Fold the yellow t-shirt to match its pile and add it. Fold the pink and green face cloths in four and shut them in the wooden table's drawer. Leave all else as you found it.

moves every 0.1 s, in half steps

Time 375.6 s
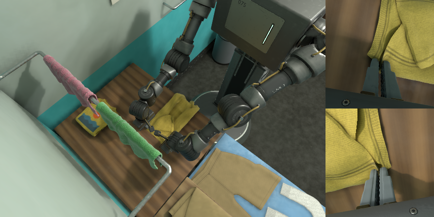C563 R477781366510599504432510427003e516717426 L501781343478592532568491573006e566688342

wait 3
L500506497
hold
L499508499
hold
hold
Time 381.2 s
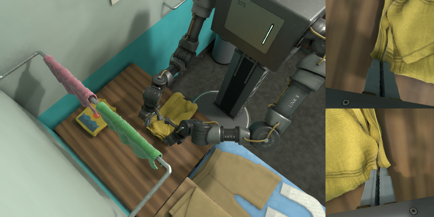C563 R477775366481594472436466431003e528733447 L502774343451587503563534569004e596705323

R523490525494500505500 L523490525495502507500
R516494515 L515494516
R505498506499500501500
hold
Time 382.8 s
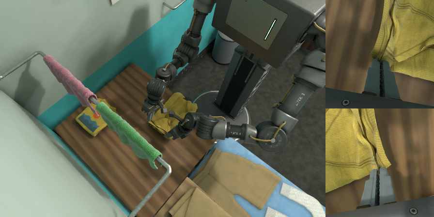C563 R480765370478593469437462432003e532728452 L505764347448585501563537568004e600699321

R501454501e500458500 L501454501e500458500
R500470500e498458504 L500468500e501462501
R500486500e498472504 L500486500e501476504
hold
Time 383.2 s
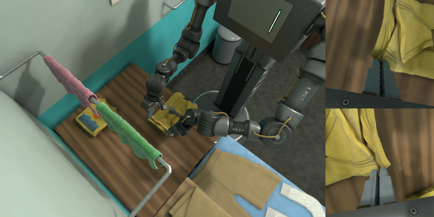C563 R480758370479593469437463432003e531720452 L505757347448585501563537568004e600691321

R500500500
hold
hold
hold
hold
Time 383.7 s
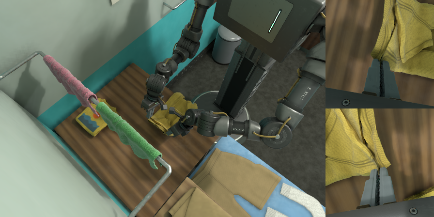C563 R480758370479593469437463432003e531720452 L505758347448585501563537568004e600691321

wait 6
R500500500
hold
hold
hold
hold
hold
Le505510506
Le512530522
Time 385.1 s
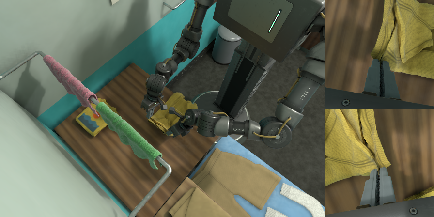C563 R480758370479593469437463432003e531720452 L505758347448585502563537568004e600692322

Le519546536
Le519550545
Le517548549
Le514544552
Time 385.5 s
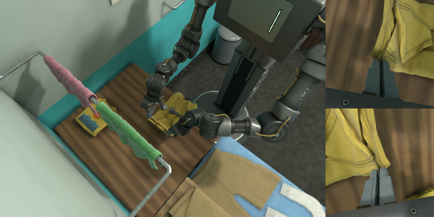C563 R480758369479593469437463432003e531720452 L505758347448586502563537568004e604701331

Le513542553
Le510540556
Le508536560
L499498501e505532563
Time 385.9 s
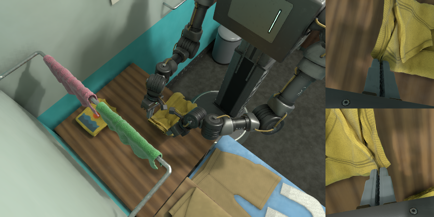C563 R480758369479593469437463432003e531720452 L505758347448585502563537568004e606710342

L500500500e503526554
Le503514530
hold
hold
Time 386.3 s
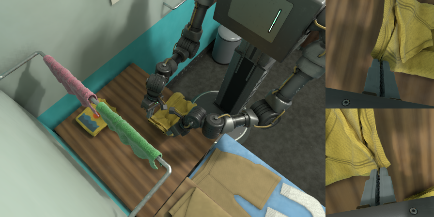C563 R480758369479593469437463432003e531720452 L505758347448585501563537568004e606713350

hold
hold
hold
R513500518497500503500 L515500516496500504500
R529502536493500507500 L531500534494500508500
